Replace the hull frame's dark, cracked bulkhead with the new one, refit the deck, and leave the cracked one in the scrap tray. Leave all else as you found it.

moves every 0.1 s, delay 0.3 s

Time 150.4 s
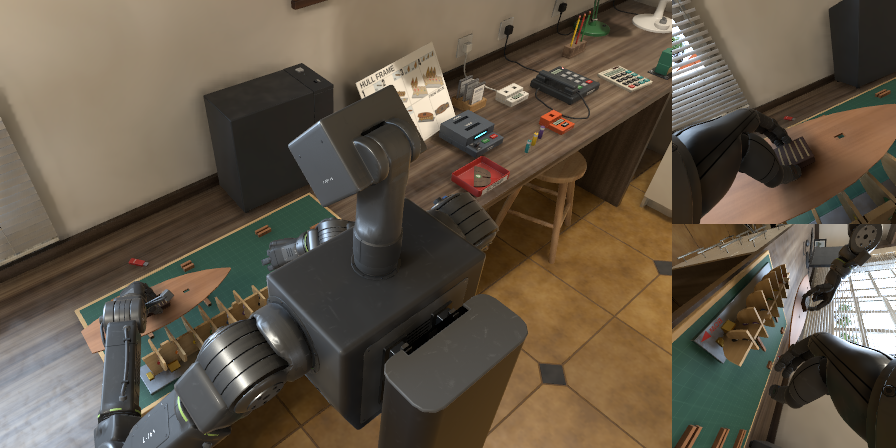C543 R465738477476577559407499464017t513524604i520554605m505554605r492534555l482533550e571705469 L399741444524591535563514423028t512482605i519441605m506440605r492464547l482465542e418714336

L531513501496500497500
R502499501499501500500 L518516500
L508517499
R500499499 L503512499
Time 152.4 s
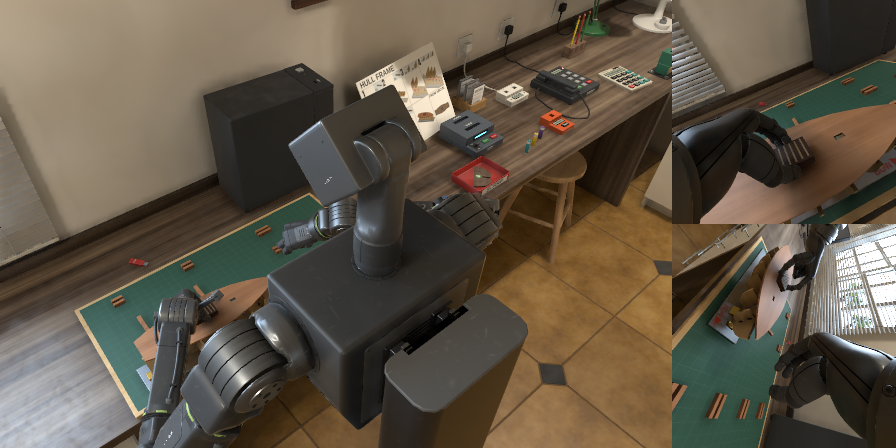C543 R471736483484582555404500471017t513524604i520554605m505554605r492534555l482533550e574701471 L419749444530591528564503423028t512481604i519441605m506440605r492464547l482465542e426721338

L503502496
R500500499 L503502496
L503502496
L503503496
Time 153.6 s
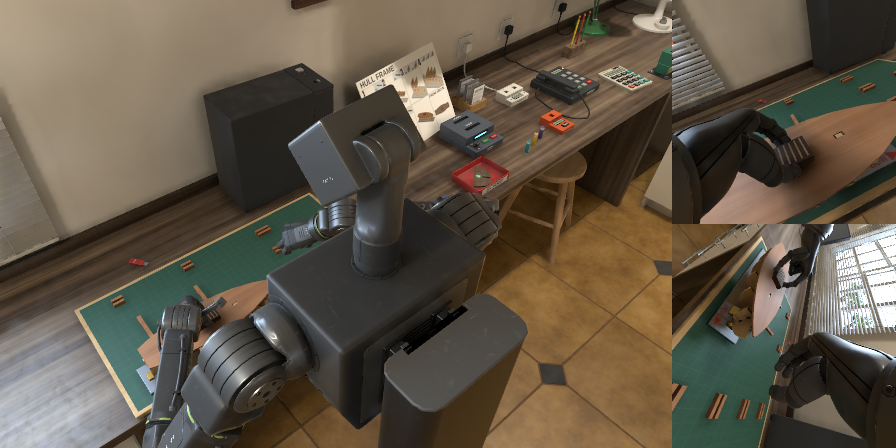C543 R471736484484582555404500471017t513524604i520554605m505554605r492534555l482533550e574701471 L421751442530591529564504423028t513480604i519439605m506439605r492464547l482465542e428721335

L501500500i499518495m499515495
L499501502
L498502503
L497503504m499514495
L497503503
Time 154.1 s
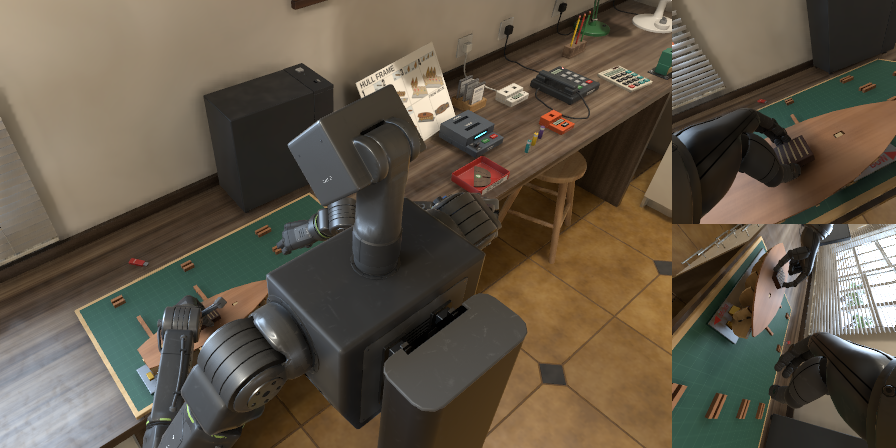C543 R471736483484582555404500471017t513524604i520554605m505554605r492534555l482533550e574701471 L421751442530591529564504423028t513480604i520439605m506439605r492464547l482465542e428721336

L498504501
L500503500t503474491i498516495m499512496
hold
hold
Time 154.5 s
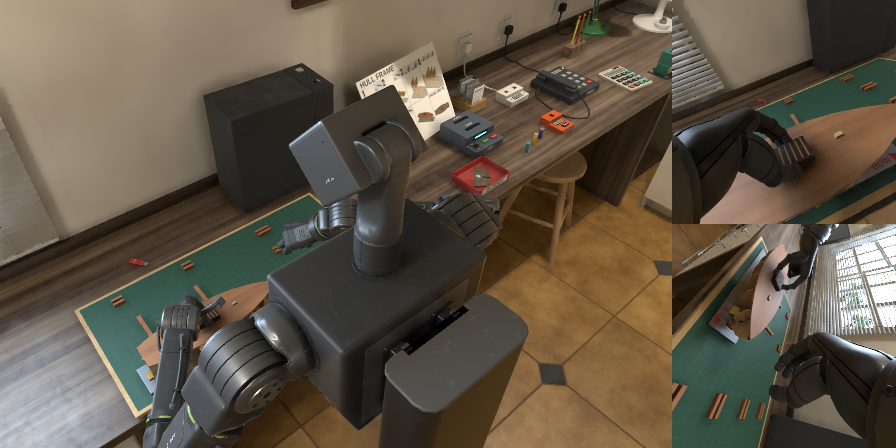C543 R471736483484582555404500471017t513524604i520554605m505554605r492534555l482533550e574701471 L420753443530591529564503423028t513481604i520440605m507440605r492464547l482465542e428721337

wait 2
Lt501486497i499508498m499506498
L500500499t500499500i500500501m500501500
Lt500501500i500499500m500499500
Lt500501500i500498500m500498500
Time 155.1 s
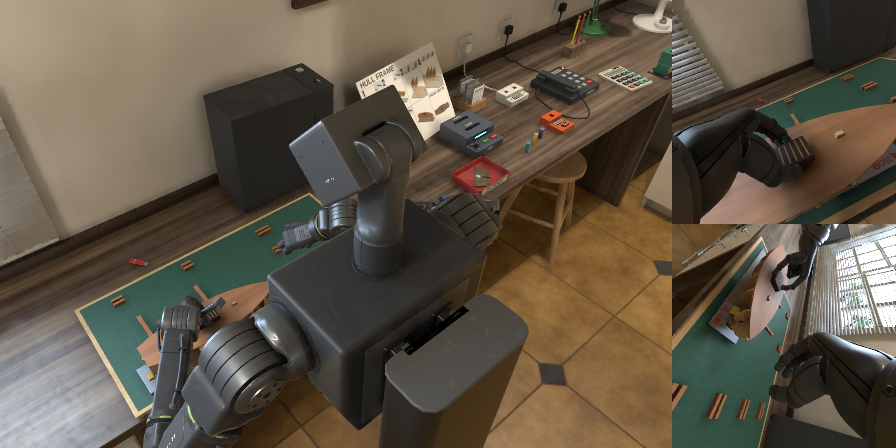C543 R471736483484582555404500471017t513524604i520554605m505554605r492534555l482533550e574701471 L420753443530591529564503423028t513481604i520440605m506440605r492464547l482465542e428721337

L501498499t500501499i500498499m500498500
L501495499t500502500i500497500m500497500
L501489499t500509500i500492500m500491501r500502502l500501501
L499481499i500493500r500501503l500501504
L496472497502500500500t500505500i500496500m499496500r500502506
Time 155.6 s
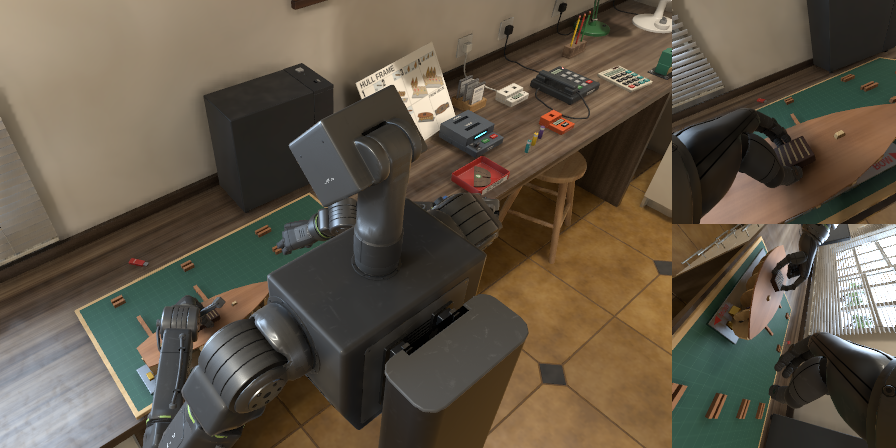C543 R471736483484582555404500471017t513524604i520554605m505554605r492534555l482533550e574701471 L420753443530591529564503423034t513484604i520437605m506437605r492464547l482465542e428721337

L490465493504500500500r500500504l501501505
L481461487508501501500r500500502
L472461481511501501500r500500502
L470465479512501502500l500500502
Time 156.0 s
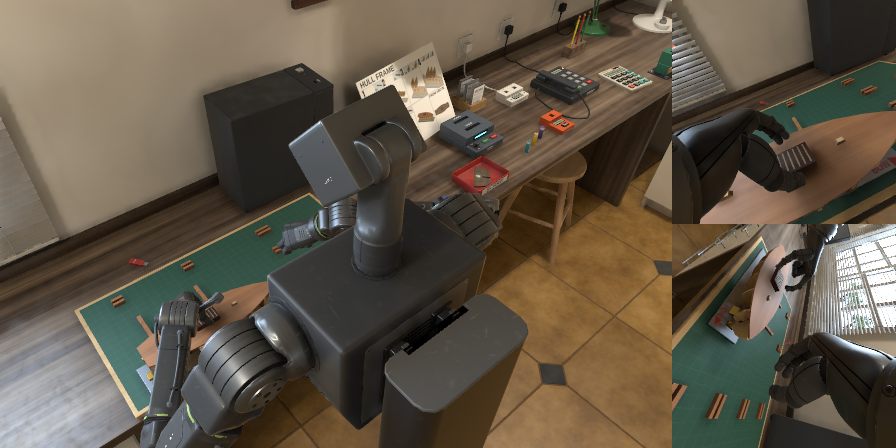C543 R471736483484582555404500471017t513524604i520554605m505554605r492534555l482533550e574701471 L419746443530591530564504424049t513491604i520430605m506430605r492466552l482466546e425720336

L472470480511501501500r500500502
L477476484509501501500
L483483489507500501500r500501501
L490489493
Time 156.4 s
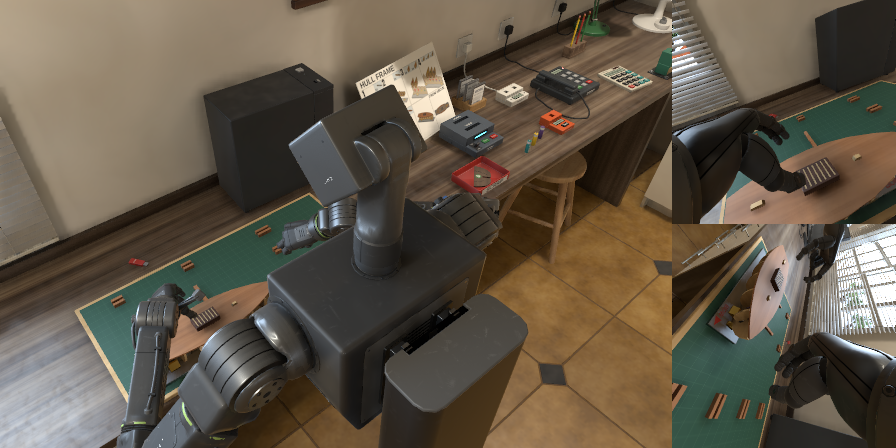C543 R471736483484582555404500471017t513524604i520554605m505554605r492534555l482533550e574701471 L411734437529587540564514424048t513491604i520430605m506430605r492466554l482467550e420713327

hold
hold
hold
hold
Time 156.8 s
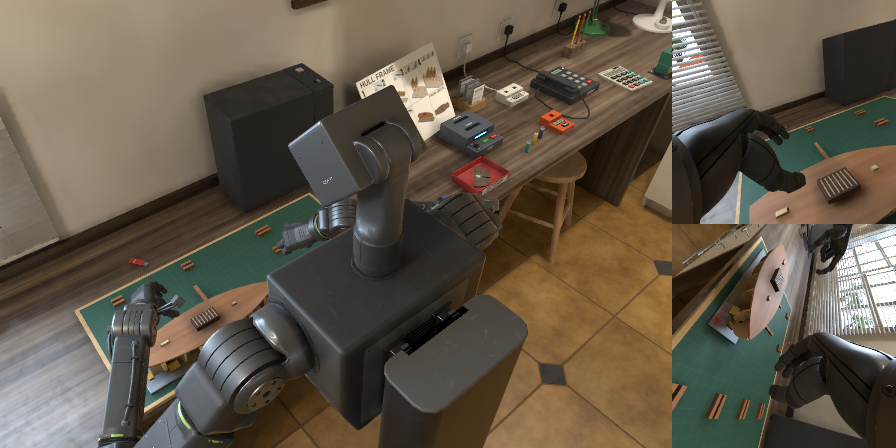C543 R471736483484582555404500471017t513524604i520554605m505554605r492534555l482533550e574701471 L405729434528584546563520425048t513491604i520430605m506430605r492467555l482467550e418710322

hold
hold
hold
hold
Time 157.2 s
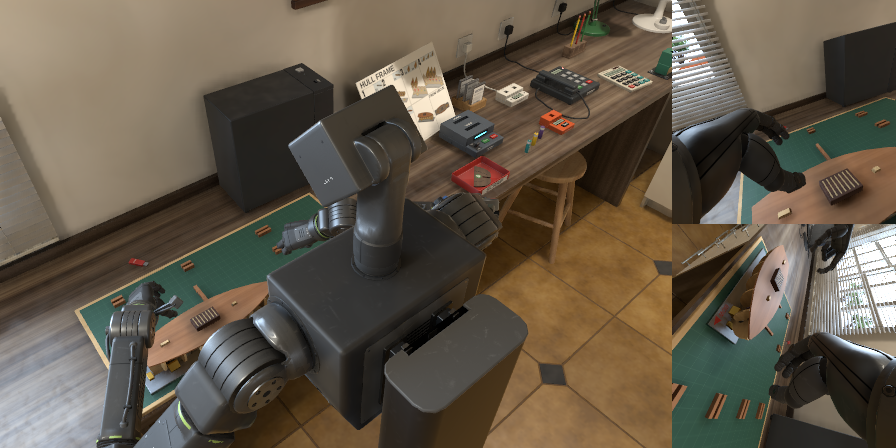C543 R471736483484582555404500471017t513524604i520554605m505554605r492534555l482533550e574701471 L405728434528584546563520425048t513491604i520430605m506430605r492467555l482467550e418710322

hold
hold
hold
hold
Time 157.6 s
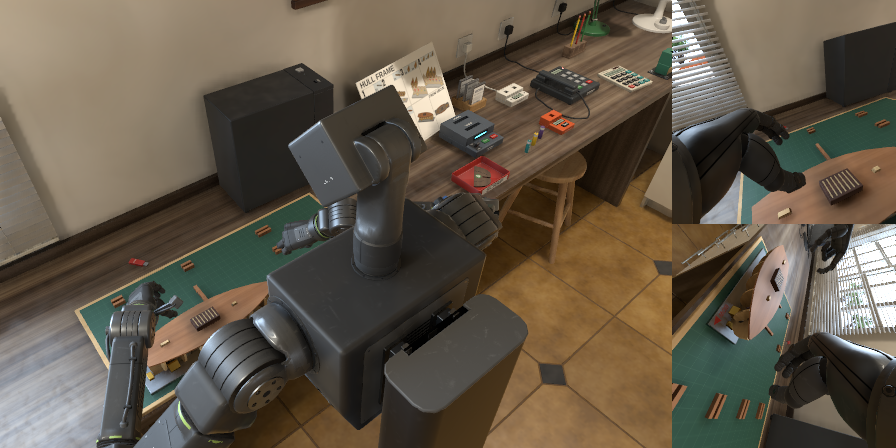C543 R471736483484582555404500471017t513524604i520554605m505554605r492534555l482533550e574701471 L405728434528584546563520425048t513491604i520430605m506430605r492467555l482467550e418710322

done
